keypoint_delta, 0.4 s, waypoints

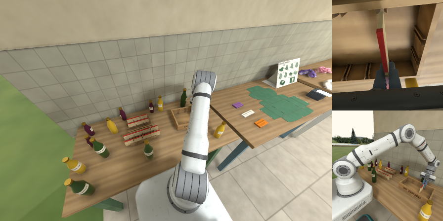R 263 671 662, 10 92 -38, 97 0 25, 4. Base. Camera 769, 0 71 71, 100 0 0

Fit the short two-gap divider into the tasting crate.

R500531500505500501496500499 B500500500
